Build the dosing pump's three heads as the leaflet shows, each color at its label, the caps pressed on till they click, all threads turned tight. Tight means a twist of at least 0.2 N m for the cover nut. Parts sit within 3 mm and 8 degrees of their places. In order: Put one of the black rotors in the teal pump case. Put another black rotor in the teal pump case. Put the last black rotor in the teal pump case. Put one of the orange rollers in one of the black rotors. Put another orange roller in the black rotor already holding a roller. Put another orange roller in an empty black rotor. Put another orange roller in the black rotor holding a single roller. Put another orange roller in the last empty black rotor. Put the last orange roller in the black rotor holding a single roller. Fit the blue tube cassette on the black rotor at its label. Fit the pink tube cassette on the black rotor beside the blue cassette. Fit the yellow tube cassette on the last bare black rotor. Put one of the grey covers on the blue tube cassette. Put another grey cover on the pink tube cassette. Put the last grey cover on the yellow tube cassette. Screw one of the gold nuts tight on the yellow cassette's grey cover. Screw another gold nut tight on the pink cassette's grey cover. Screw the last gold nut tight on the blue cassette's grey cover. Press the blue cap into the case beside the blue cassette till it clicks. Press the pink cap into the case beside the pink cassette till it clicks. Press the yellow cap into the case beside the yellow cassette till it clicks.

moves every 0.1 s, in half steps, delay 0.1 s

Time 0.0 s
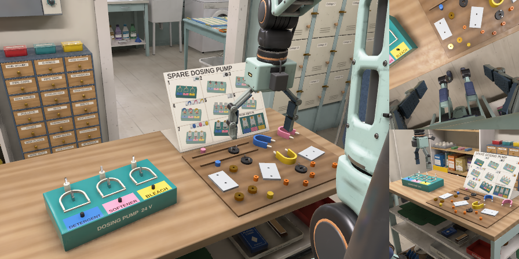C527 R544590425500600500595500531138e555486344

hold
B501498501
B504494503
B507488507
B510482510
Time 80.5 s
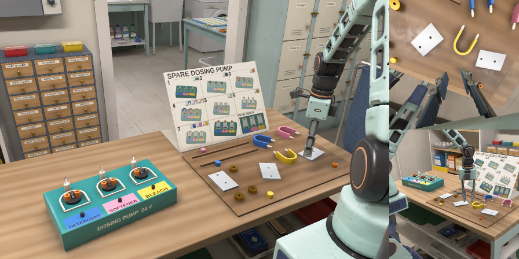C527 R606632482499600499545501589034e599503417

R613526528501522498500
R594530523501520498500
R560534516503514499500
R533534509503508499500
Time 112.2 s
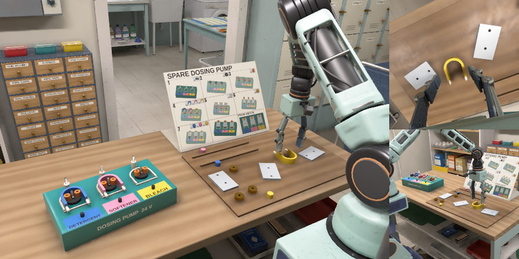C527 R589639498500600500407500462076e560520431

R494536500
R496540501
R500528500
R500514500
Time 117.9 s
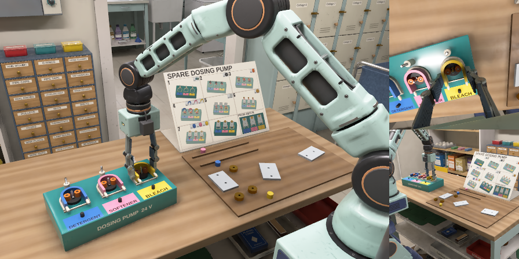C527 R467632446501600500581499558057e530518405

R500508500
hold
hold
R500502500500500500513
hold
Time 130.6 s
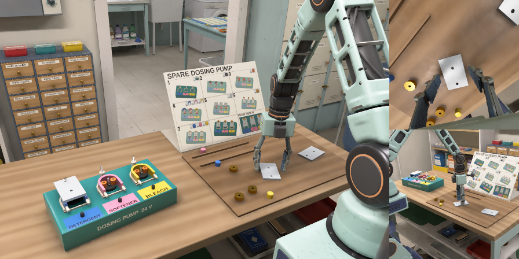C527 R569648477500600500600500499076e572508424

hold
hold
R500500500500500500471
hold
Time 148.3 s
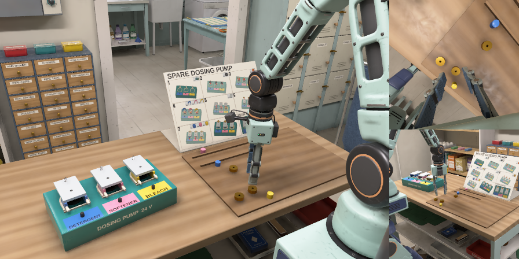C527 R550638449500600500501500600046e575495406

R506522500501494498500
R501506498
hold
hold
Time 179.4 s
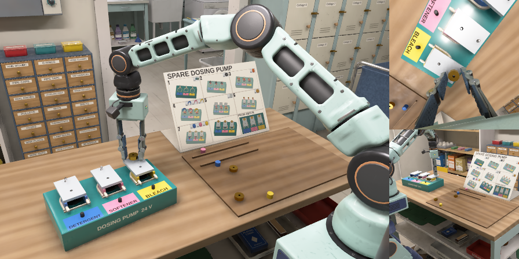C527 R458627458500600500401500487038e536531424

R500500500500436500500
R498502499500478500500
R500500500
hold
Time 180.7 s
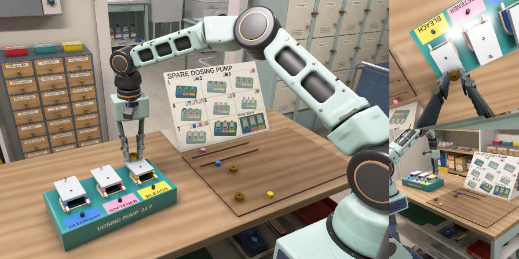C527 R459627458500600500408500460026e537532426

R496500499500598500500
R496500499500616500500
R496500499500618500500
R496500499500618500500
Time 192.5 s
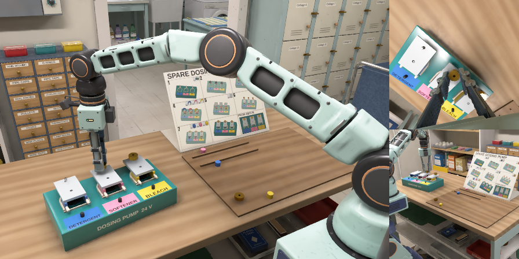C527 R438626443500600500518500598026e518539411

R497504503500620500500
R497504501500618500500
R497504503500618500500
R499504504500618500500
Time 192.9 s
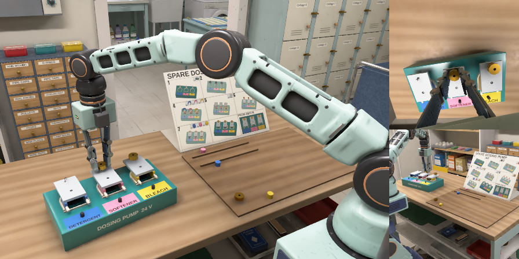C527 R438626443500600500587500549026e516538407

R499504504500620500500
R499504502500620500500
R499504502500618500500
R499504502501620498500
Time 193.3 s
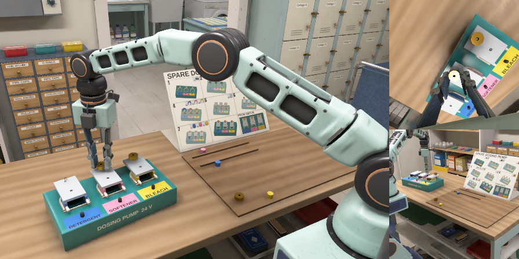C527 R438626443500600500593500464026e515537404

R499504502501620498500
R499504502500620500500
R499504502500622500500
R499504502501620498500
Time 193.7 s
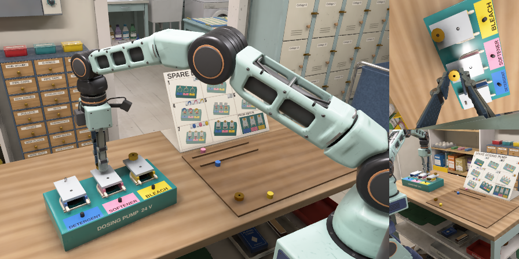C527 R438626443500600500530500405026e513537400

R499504502501610498500e494506494
R499504502500570500500
R499504502500526500500
hold
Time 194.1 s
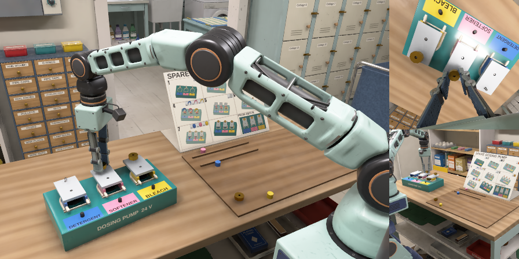C527 R438626443500600500478500402026e513537399

R499504504500502500500
hold
R499504504500500500512
R499504502500496500500
R499504502500484500500
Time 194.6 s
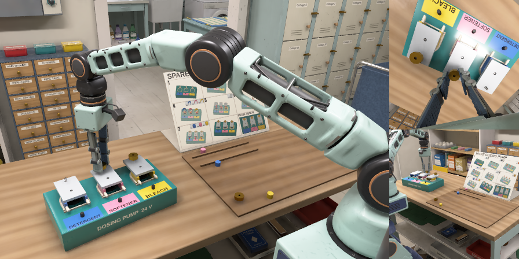C527 R438626443500600500479500402035e512538399

R500502500500446500500
R500500500500410500500
R499500502500394500500
R499498502500390500500
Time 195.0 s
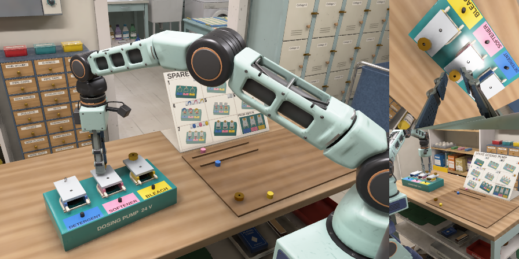C527 R438626443500600500535500406038e513538402

R498500499500388500500
R498500499500388500500
R500500500499388502500
R500500500499388502500
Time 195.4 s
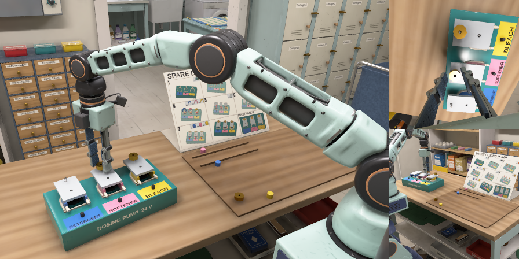C527 R438626443500600500593500464038e515538405

R500500500500388500500
R499500497500388500500
R500500500500388500500
R500500500500390500500
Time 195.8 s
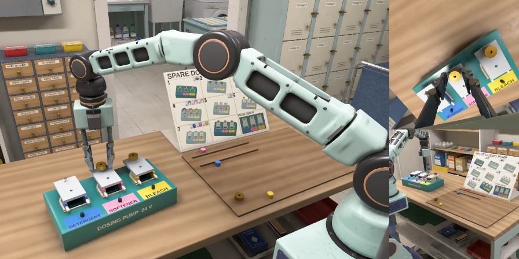C527 R438626443500600500589500546038e517538408

R500500500500390500500
R500500500500388500500
R500500500500390500500
R500500500500390500500
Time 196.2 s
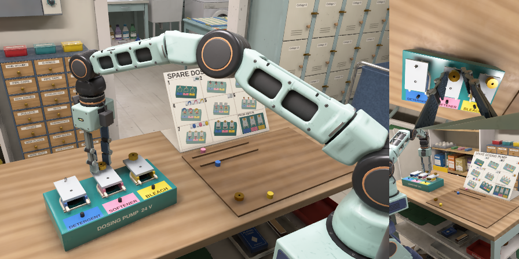C527 R438626443500600500526500596038e518539410

R501500498500388500500
R501500498499390502500
R500502500499388502500
R500500500500388500500
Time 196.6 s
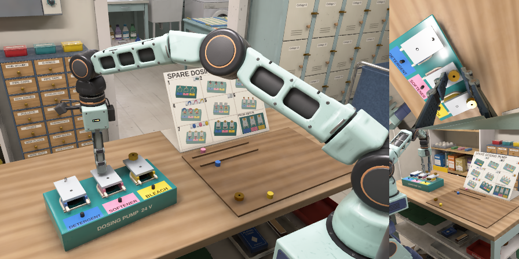C527 R438626443500600500445500584038e519540413

R500500500500388500500
R500500500500390500500
R500500500500390500500
R500500500499388502500
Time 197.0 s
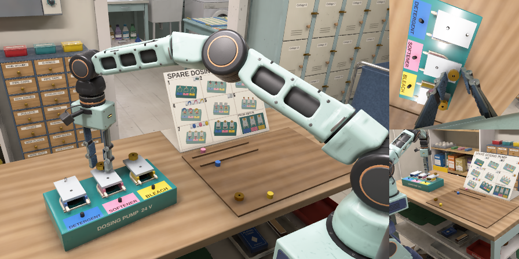C527 R438626443501600500401501515038e520542416

R500500500499388502500
R500500500502396501500
R498500499502436501500
R500500500500476500500
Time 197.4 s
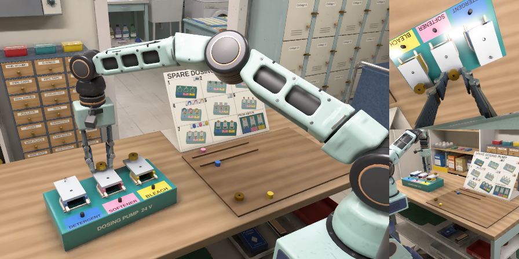C527 R438627443500600501414500448038e521543417

R500500500
hold
hold
hold
R500500500500506500478
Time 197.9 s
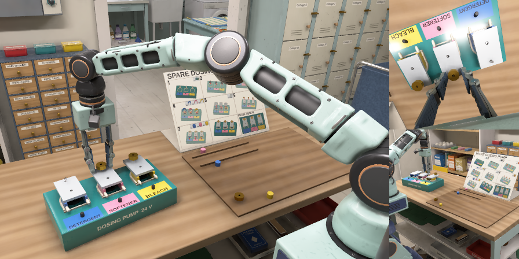C527 R438627443500600500415500447038e521543417

R500500500500518500500
R500500500500554500500e504498501
R502500501500590500500
R501500498500606500500
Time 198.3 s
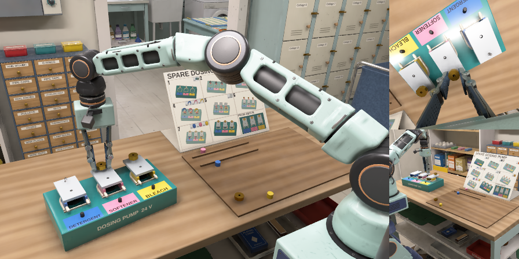C527 R438627443500600500401500483026e521542417

R501498498500610500500
R501500498500612500500
R501500498500612500500
R501500498500610500500
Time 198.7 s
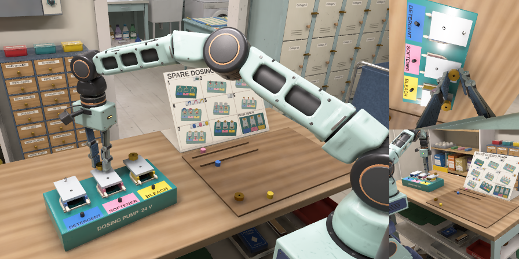C527 R439627443500600500421500562026e520540415

R501500498498610499500
R501500498498610499500
R501500498500612500500
R501500498498612499500
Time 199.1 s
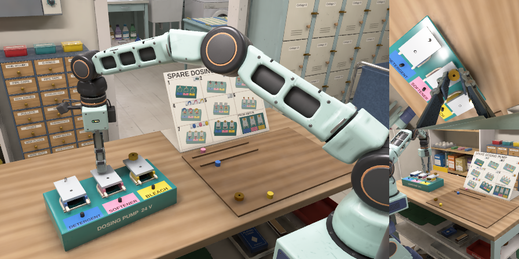C527 R439627443500600500493500600026e519538411

R501500498498612499500
R499500497498612499500
R499500497498612499500
R499500497498610499500
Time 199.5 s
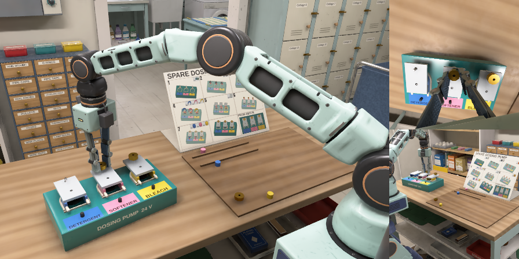C527 R439627443500600500570500571026e517537408

R499500497498610499500e494502492
R499500497498610499500
R499500497498612499500
R499500497500612500500
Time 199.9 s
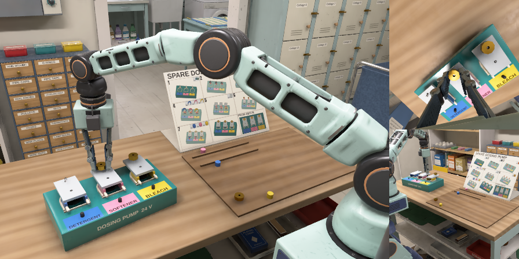C527 R438627443500600500600500496026e516537405

R499500497500612500500
R500500500498612499500
R500500500498612499500
R500500500499612497500
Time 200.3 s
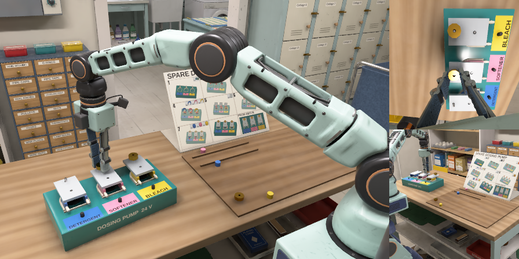C527 R438627443499600500563501423026e514537402

R500502500499610497500
R500502500498610499500
R500502500500602500500
R500500500501566498500
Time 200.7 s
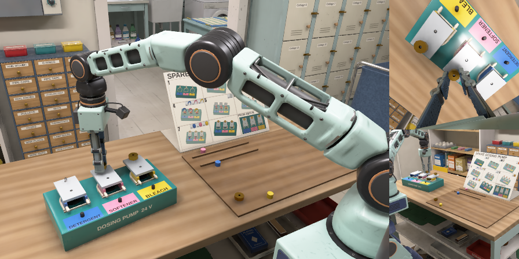C527 R438627443500600500488500401026e512538398

hold
hold
R501500498500500500500
hold
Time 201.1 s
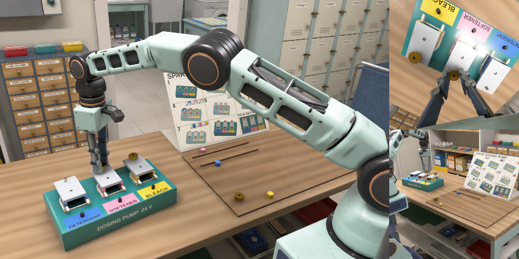C527 R438627443500600500477500403026e512538398

hold
R501500498500494500512
R501500498500482500500
R501500498500446500500
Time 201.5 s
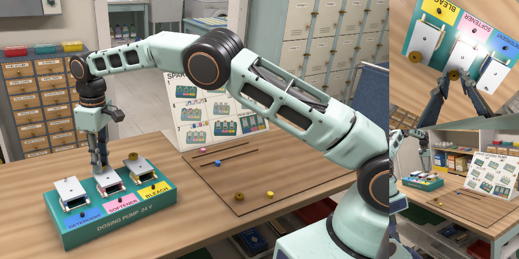C527 R438627442500600500483500401033e512538398

R499500502500410500500
R499500502500392500500
R500500500500388500500
R501500498500390500500
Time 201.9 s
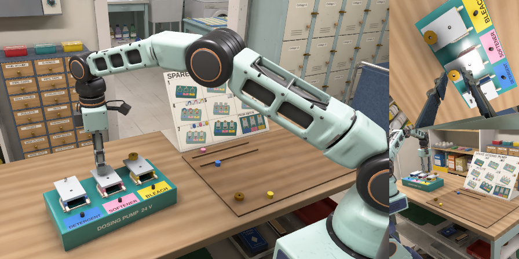C527 R438627442500600500555500416038e513538401

R502500501500390500500
R500500500500388500500
R500500500500388500500
R500500500498388499500
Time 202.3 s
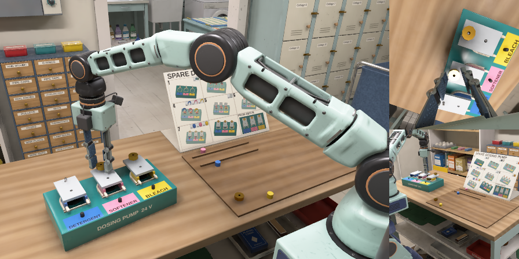C527 R438627442500600501599500484038e515537404

R502500501498388499500
R502500501499390502500
R500500500499390502500
R500500500500390500500e510506520
